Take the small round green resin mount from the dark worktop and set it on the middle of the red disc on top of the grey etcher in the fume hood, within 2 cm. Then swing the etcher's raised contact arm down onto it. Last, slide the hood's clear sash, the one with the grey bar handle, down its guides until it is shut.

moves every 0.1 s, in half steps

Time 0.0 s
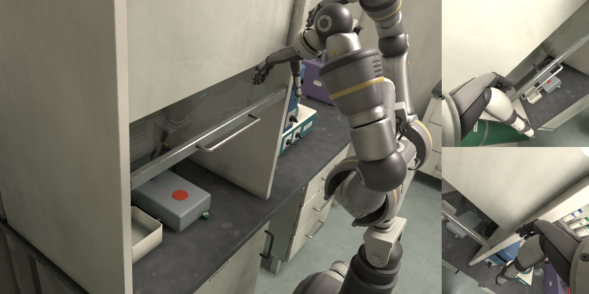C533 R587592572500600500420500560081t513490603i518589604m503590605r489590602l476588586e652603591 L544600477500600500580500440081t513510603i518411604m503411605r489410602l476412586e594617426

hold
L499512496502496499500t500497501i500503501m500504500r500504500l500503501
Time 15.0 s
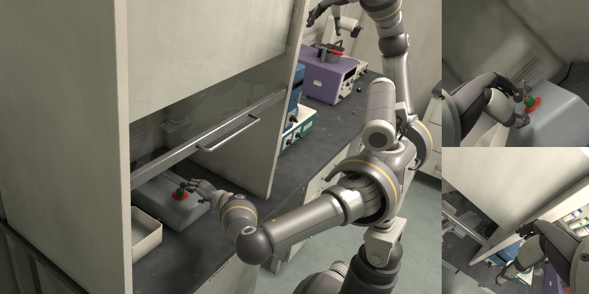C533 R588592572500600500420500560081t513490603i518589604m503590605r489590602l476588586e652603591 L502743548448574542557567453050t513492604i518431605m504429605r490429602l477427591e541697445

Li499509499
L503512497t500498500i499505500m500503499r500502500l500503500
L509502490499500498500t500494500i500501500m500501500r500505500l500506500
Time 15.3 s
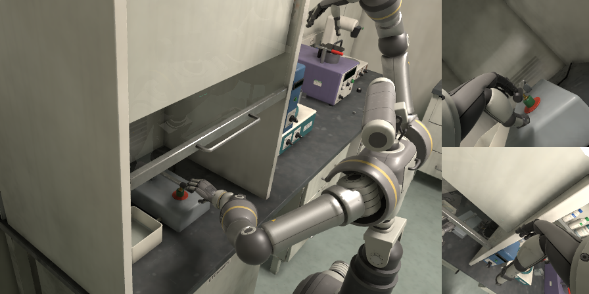C533 R587592572500600500420500560081t513490603i518589604m503590605r489590602l476588586e652603592 L502743548448574542557567453050t513492604i517430605m504429605r490430602l477429591e541697445

L516488478500500500500i500501500m500501500l500506500
L518468460506498506500t500495500i501500500m500500501r500505500l499506500
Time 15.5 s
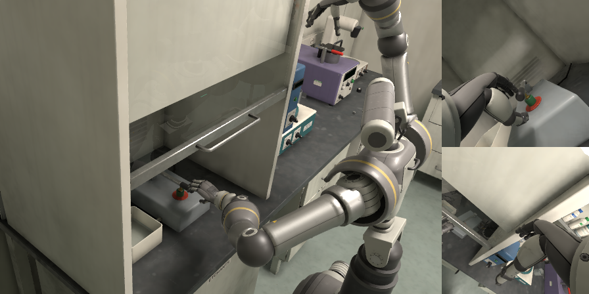C533 R587592572500600500420500560081t513490603i518589604m503590605r489590602l476588586e652603591 L504741545447573543557568454045t513488604i517431605m504430605r490433602l477433591e542696442

L516450443511498513500t500496500i500499500m500499500r500505500l499506500
L513440428514498516500t500496500r500505500l500506500
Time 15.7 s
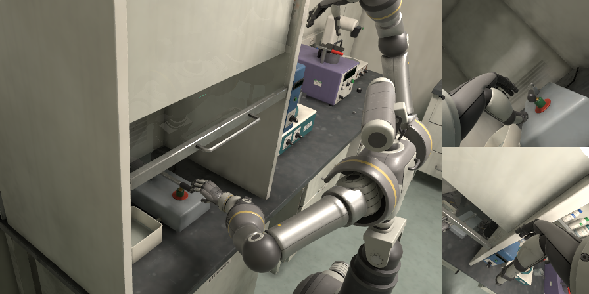C533 R588592572500600500420500560081t513490603i518589604m503590605r489590602l476588586e652603591 L506735538443568546553573457043t513485604i518430605m504429605r490436602l477437591e545694436

L506434420515496520500t500496500r500505500l500506500
L503434416516496522500t500497500r500505500l500505500
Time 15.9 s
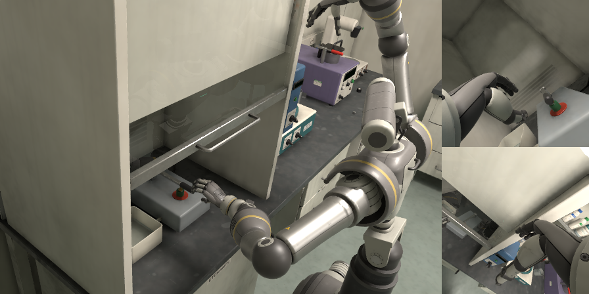C533 R588592572500600500420500560081t513490603i518589604m503590605r489590602l476588586e652603591 L506727529437561549548580463041t513483604i518430605m504429605r490439602l477441591e550689428

L502434415515498520500t500497500r500505500l500505500
L500432415513498519500t500497500r500505500l500505500
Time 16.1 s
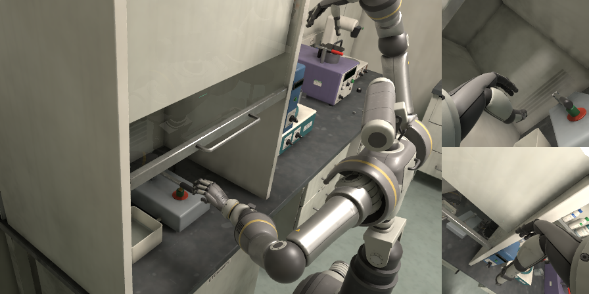C533 R588592572500600500420500560081t513490603i518589604m503590605r489590602l476588586e652603591 L506719520433553551542585468040t513482604i517430605m504429605r490443602l477444591e556684421

L501430417510496518500t500497500r500506500l500505500
L503430418508496516500t500497500r500506500l500505500e569448448
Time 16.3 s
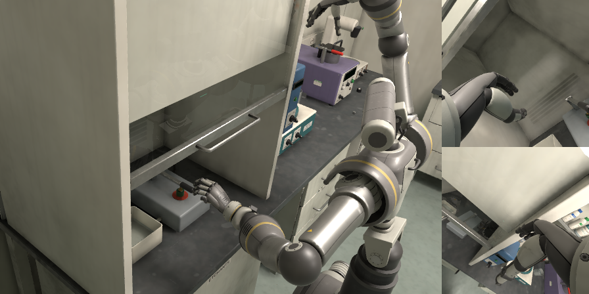C533 R588592572500600500420500560081t513490603i518589604m503590605r489590602l476588586e652603591 L506711511428547552537588471038t513480604i517430605m504429605r490446602l477447591e562678415

L503430418507496514500t500497500r500506500l500505500e578454450
L506426420507494514500t500496500r500506500l500505500
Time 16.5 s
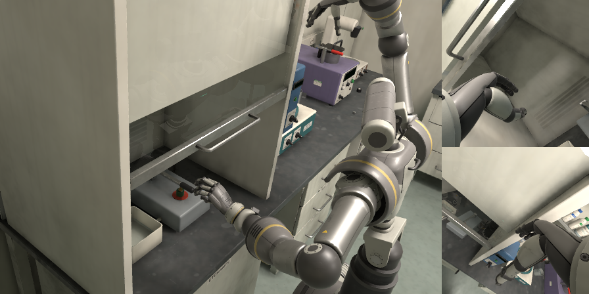C533 R588592572500600500420500560081t513490603i518589604m503590605r489590602l476588586e652603591 L506703502425541552533591474036t513478604i517430605m504429605r490450602l477450591e571672409

L507424423507494514500r500506500l500505500
L509422429507494514500t499496500r500506500l500505500
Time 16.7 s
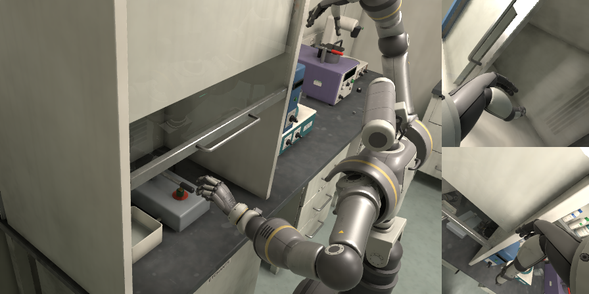C533 R588592572500600500420500560081t513490603i518589604m503590605r489590602l476588586e652603591 L507694494422536551528593477034t513476604i517430605m504429605r490454603l477453592e580668405

L509420429507494514500r500505500l500504500
L512416432508494516500t500497500
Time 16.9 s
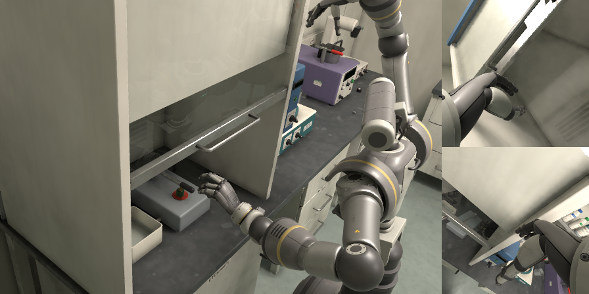C533 R587592572500600500420500560081t513490603i518589604m503590605r489590602l476588586e652603591 L508685486419530550523595480032t512474604i517430605m504429605r490457603l477455592e589664402

L512412437510494516500t500496500
L513408445509496514500t500496500
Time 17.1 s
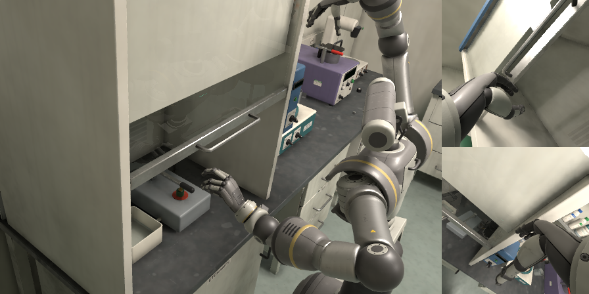C533 R588592572500600500420500560081t513490603i518589604m503590605r489590602l476588586e652603591 L510675479416524549518597484030t513472604i517430605m504429605r490457603l477456592e598661400

L513406451508496512500t500496500
L513402464508496510500t500496500
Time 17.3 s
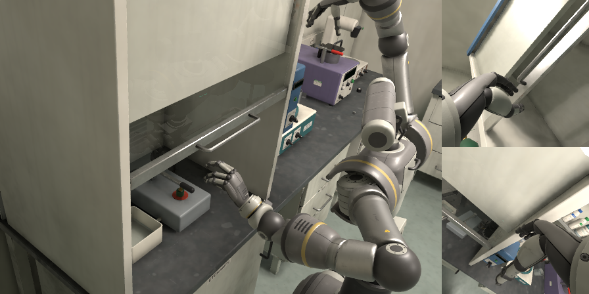C533 R588592572500600500420500560081t513490603i518589604m503590605r489590602l476588586e652603591 L511665474415519549514598487028t513470604i517430605m504429605r490458603l477456592e606659400

L514402478505500509500t500496500e547504496
L511412502500504500500t500496500e528516496
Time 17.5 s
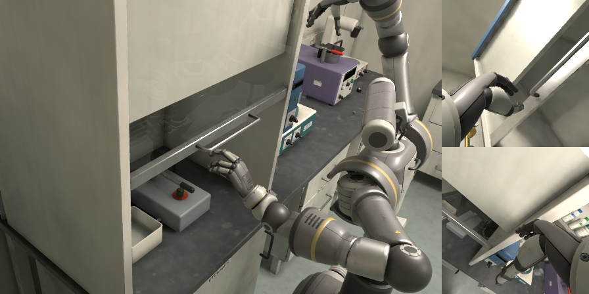C533 R588592572500600500420500560081t513490603i518589604m503590605r489590602l476588586e652603591 L513654473415516550512599489025t513467605i517430605m504429605r490458603l477456592e611659399

L507428525495506491500t500496500e508500499
L504448549488512485500t500499500i500501500r499493500l499495501e491464510
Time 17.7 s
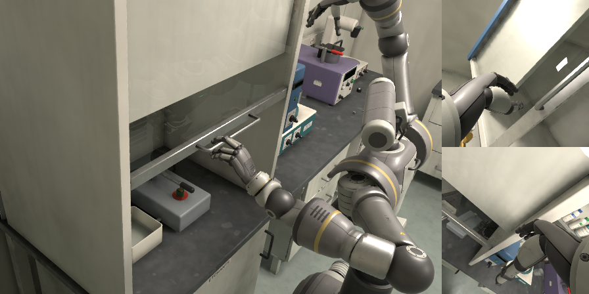C533 R588592572500600500420500560081t513490603i518589604m503590605r489590602l476588586e652603591 L513647477417521552516598485023t513465605i517430605m504429605r490457603l477456592e613659399

L502466565484514478500t500496498i500504500m500502500r500478500l500478500
L497482569483514476500t500499500i500501500m500501500r500489501l499487501
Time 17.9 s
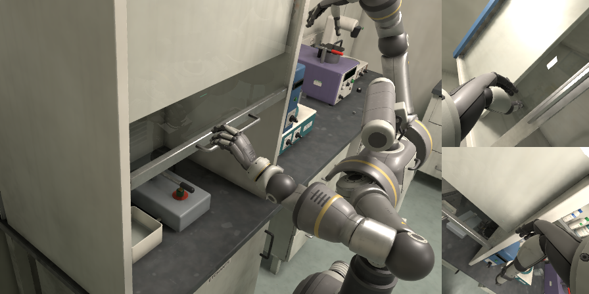C533 R588592572500600500420500560081t513490603i518589604m503590605r489590602l476588586e652603591 L514644484422532554524595478020t513463604i517432605m504430605r489445603l476444593e611652401

L494496561484512478500t500499500i500504500m500505500r501507499l501507499
L491510541488508485500i500505500m500505500r500507499l501507499
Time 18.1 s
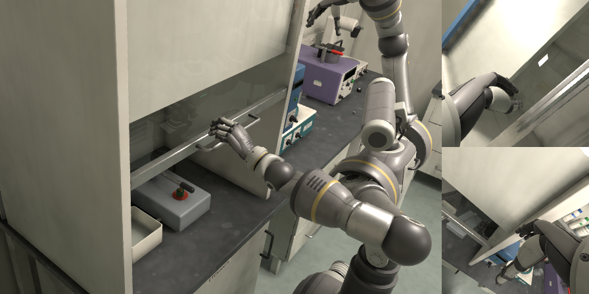C533 R588592572500600500420500560081t513490603i518589604m503590605r489590602l476588586e652603591 L513645490427541555530591471018t513464604i517433605m504432605r489450603l476449593e608645404

L491522524495504491500m500505500r500507499l501506499
L495536510i500505500m500505500r500505500l501503499
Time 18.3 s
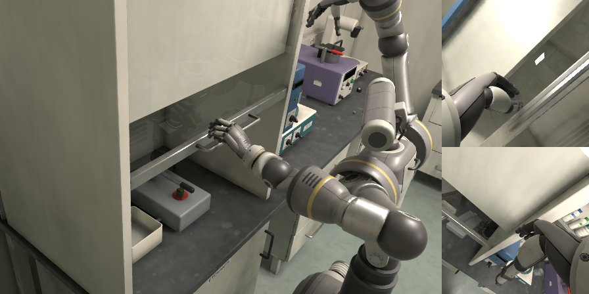C533 R588592572500600500420500560081t513490603i518589604m503590605r489590602l476588586e652603591 L512648492429544555532590470015t513464604i517437605m504435605r489452602l477450592e605643405

L499550503500502500500i500505500m500505500l500505500e485522493
L500568500i500505500m500505500r500505500l500505500e483534489
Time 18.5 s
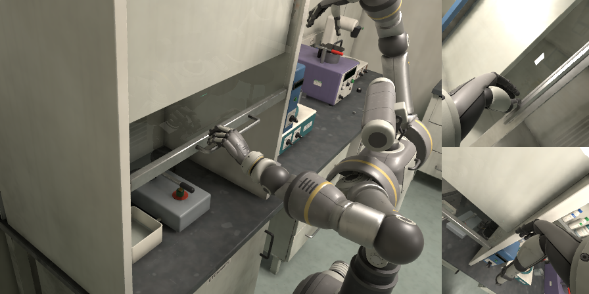C533 R588592572500600500420500560081t513490603i518589604m503590605r489590602l476588586e652603591 L512653492429543556531590470006t513457602i517440605m504438605r489456603l477453592e604645405

L498590501499502498500i500505500m500505500e476542487
L498608501499504498500t500507503i500505500m500505500l500502500e472548486
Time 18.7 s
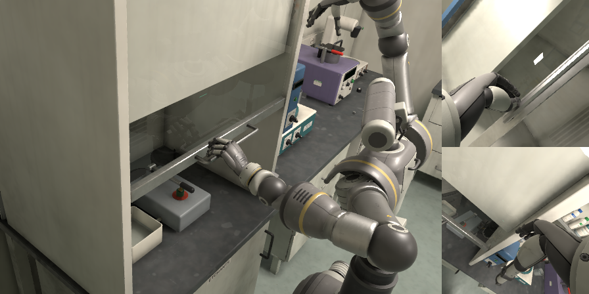C533 R588592572500600500420500560081t513490603i518589604m503590605r489590602l476588586e652603591 L512663492430543556531590470001t513456602i517443605m504441605r489458603l477455592e602649403

L498614501t500509503i500506500m500505500
L499618503499502498500i500506500m500505500
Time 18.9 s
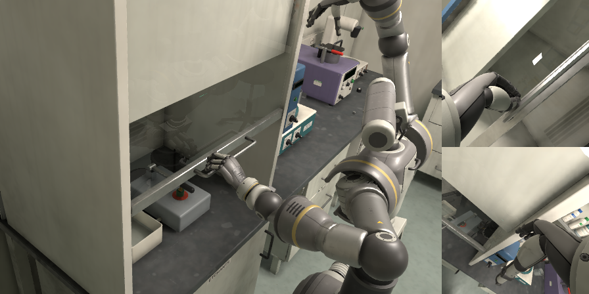C533 R588592572500600500420500560081t513490603i518589604m503590605r489590602l476588586e652603591 L512674492430543557531590469000t513456602i517446606m504444605r489458603l477456592e598654402

L499618503499502498500i500506500m500505500
L498620501499504498500i500507500m500505500
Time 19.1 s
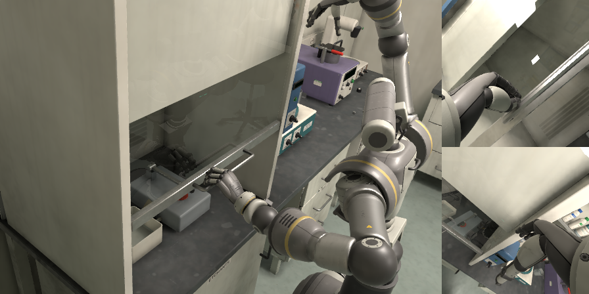C533 R588592572500600500420500560081t513490603i518589604m503590605r489590602l476588586e652603592 L512687492431544558531590469000t513457602i517449606m504448605r489458603l477456592e594658402

L498620501i500507500m500505500
L498620501497502497500i500508499m500505500
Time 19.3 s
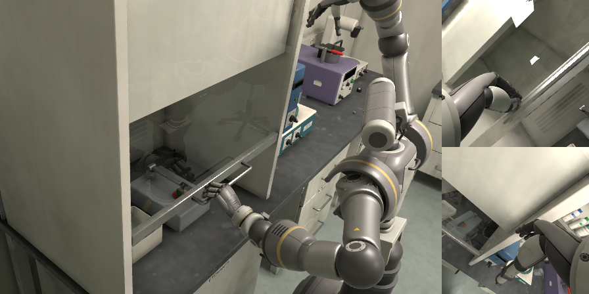C533 R588592572500600500420500560081t513490603i518589604m503590605r489590602l476588586e652603591 L512699492432544558531590469000t513458602i518451607m504451605r489458603l477456592e589662403

L498620501497504497500i500508499m500505500
L498618501m500505500
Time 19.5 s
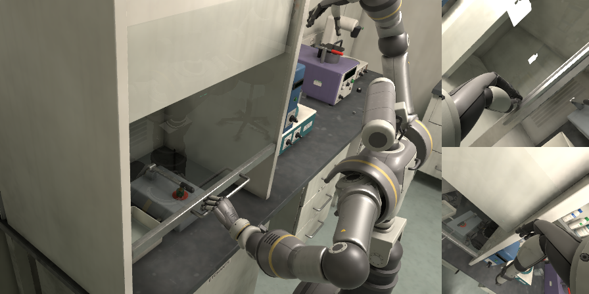C533 R588592572500600500420500560081t513490603i518589604m503590605r489590602l476588586e652603591 L512711492433545559531589467000t513460603i518453607m504453606r489458603l477456592e582665404

L500620500499502498500m500506500
L499620498499502498500t501499500i499507498m500502499
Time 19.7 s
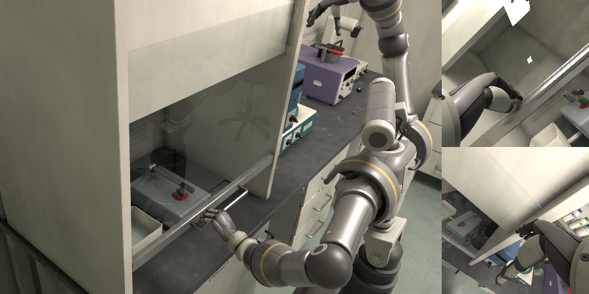C533 R588592572500600500420500560081t513490603i518589604m503590605r489590602l476588586e652603591 L512723493433545560531589467000t513460603i518454607m504455606r489458603l477456592e575670407

L499620498499502498500t501493498i499510497m500502498
L499618498499502498500t502488495i499513495m500503497
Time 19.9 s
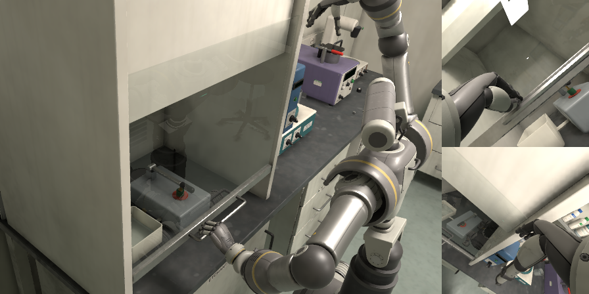C533 R588592572500600500420500560081t513490603i518589604m503590605r489590602l476588586e652603591 L512735492434545560531589467000t512458603i518454607m504455605r489458603l477456592e568675411

L500618500499504498500
L498612501t501496498i499509497m500503499
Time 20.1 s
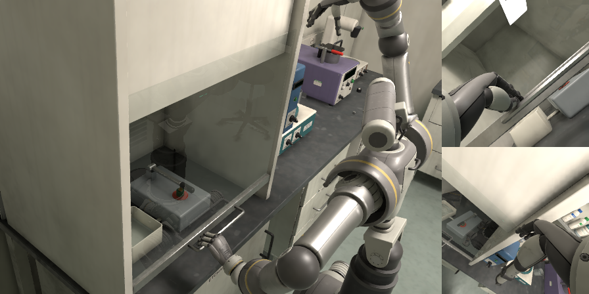C533 R588592572500600500420500560081t513490603i518589604m503590605r489590602l476588586e652603591 L512747492435545561531589467000t512456602i520456606m503454605r489458603l477456592e562682415

L498602501497502499500t502493496i498510496m500504498
L500580500t501493496
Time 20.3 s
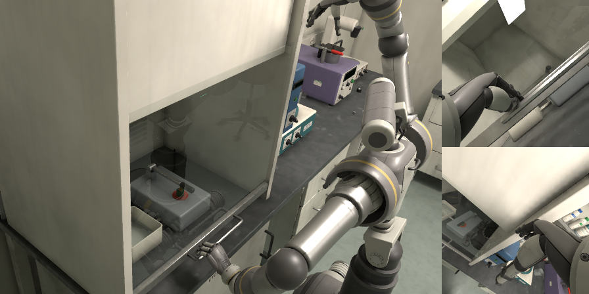C533 R588592572500600500420500560081t513490603i518589604m503590605r489590602l476588586e652603591 L512757493436546561531589466000t512456602i520457606m503455605r489458603l477456592e558688420

L499556498
L499538498t501494496i498507497
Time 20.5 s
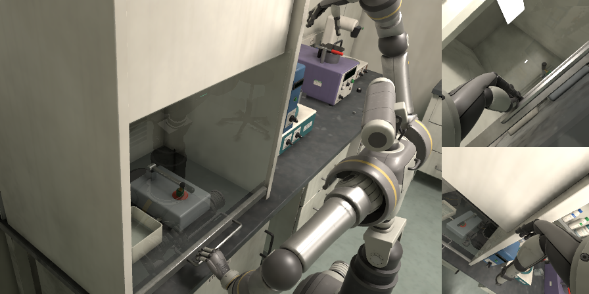C533 R588592572500600500420500560081t513490603i518589604m503590605r489590602l476588586e652603591 L512761492436546561531589466000t512455601i520458605m503454605r489458603l477456592e556692422

L499528498499500498500
L499520498i498506498
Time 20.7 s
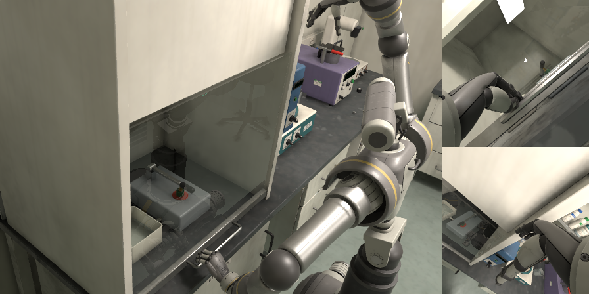C533 R588592572500600500420500560081t513490603i518589604m503590605r489590602l476588586e652603591 L512764492436546561531589466000t512455600i520459605m503455605r489458603l477456592e555694424

L499514498
L499512498
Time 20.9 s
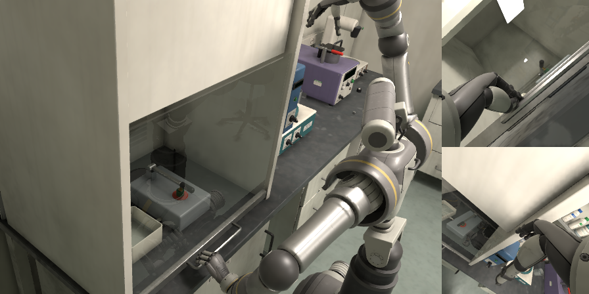C533 R588592572500600500420500560081t513490603i518589604m503590605r489590602l476588586e652603591 L512764492436546561531589466000t512455600i520458605m503455605r489458603l477456592e555695424

L499512498t500495497
L500510500500502500500i499506498
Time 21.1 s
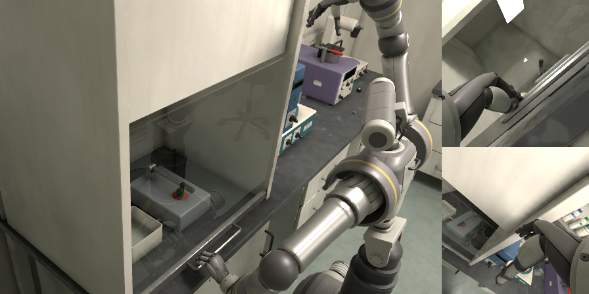C533 R588592572500600500420500560081t513490603i518589604m503590605r489590602l476588586e652603591 L512765492436546561531589466000t512456600i520459605m503455605r489458603l477456592e554696425

L500510500
L500510500
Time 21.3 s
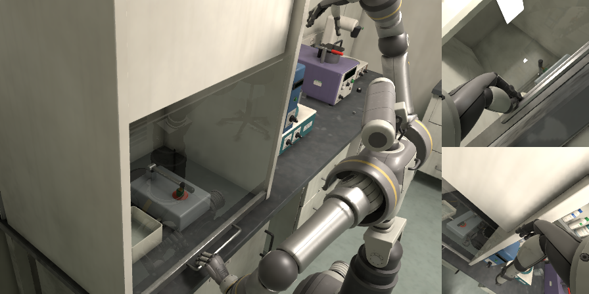C533 R588592572500600500420500560081t513490603i518589604m503590605r489590602l476588586e652603591 L512766492436546562531589466000t512455600i521460605m503455605r489458603l477456592e554696425

L500510500t500495497
Lt500496497
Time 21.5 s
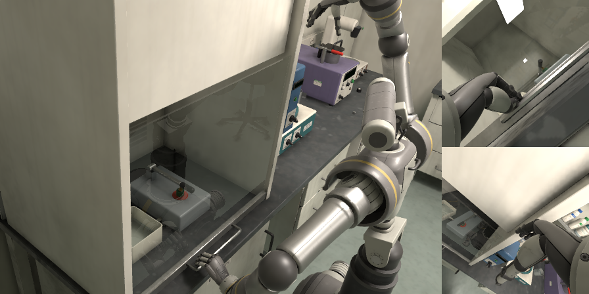C533 R588592572500600500420500560081t513490603i518589604m503590605r489590602l476588586e652603591 L512766492436546562531589466000t512454599i521460605m503454605r489458603l477456592e554697425

hold
L498506501
Lt499498499
L500502500t499499500i499503499
